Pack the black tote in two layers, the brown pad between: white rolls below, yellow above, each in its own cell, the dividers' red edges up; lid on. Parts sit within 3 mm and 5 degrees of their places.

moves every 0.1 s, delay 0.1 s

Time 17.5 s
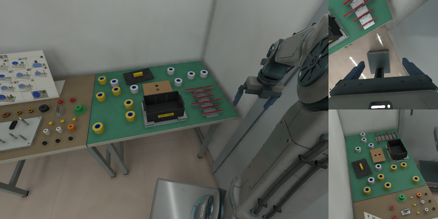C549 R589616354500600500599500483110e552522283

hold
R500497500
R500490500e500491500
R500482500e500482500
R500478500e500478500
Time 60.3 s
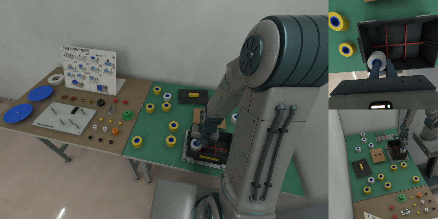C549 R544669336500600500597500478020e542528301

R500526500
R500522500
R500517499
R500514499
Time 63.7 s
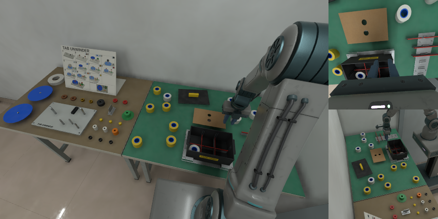C549 R584656363500600500597500477027e559533308

R549514533
R549514533
R549515533
R548514532
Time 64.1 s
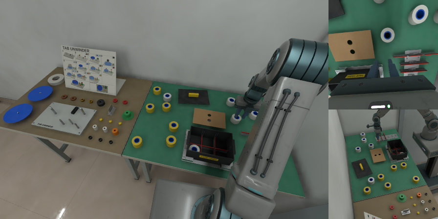C549 R606662377500600500597500478027e571546320

R547514531
R543514528
R539514526
R533514522
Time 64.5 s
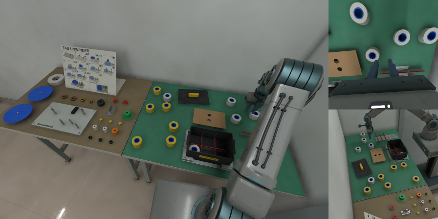C549 R626668390500600500597500478027e583563329

R527514518
R520514514
R515513510
R510511506
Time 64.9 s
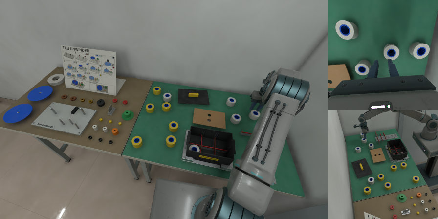C549 R638674398500600500597500478027e591579334

R505509503
hold
hold
hold
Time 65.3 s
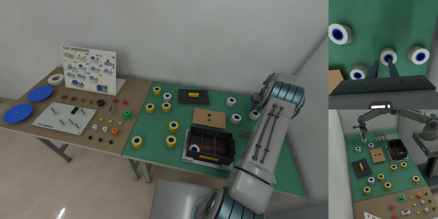C549 R641678400500600500597500478027e593584335

hold
hold
R500505501
R501509501
R501511501
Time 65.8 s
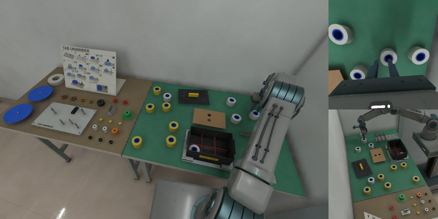C549 R641679400500600500597500478027e593585336

R500510501
R499510500
R500508500
R500504500
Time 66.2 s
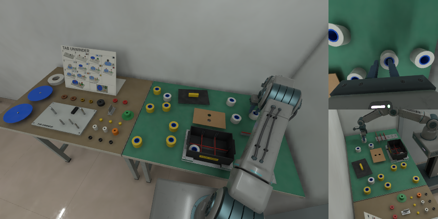C549 R641684401500600500597500478027e593588336

hold
R500500499500500500497
R500500500500500500496
R500500500
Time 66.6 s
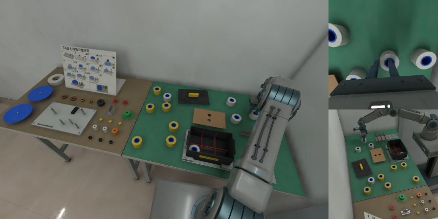C549 R641685400500600500597500478025e593589337

R500500500500500500497
hold
R500500500500500500497
hold
hold
